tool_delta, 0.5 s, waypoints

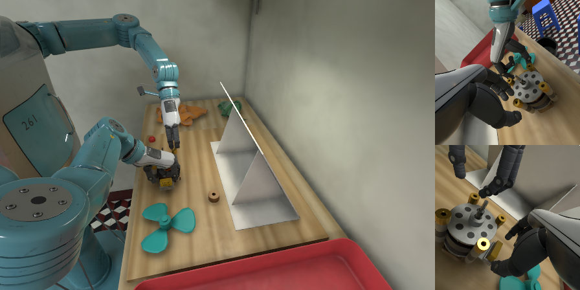R -157 461 453, -3 99 11, 98 1 21, 32, tips 15 14 124, 15 79 125, 6 43 74. L -147 408 571, 0 100 0, -32 0 95, 32, tips 15 -23 124, 24 -70 125, 6 -70 125. Base. Camera 547, 0 60 80, 100 -1 0

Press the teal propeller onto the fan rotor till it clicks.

R389492449502487456501t500500500i500501500m500500500 L495647476500500435501t500499500i500500500m500500500
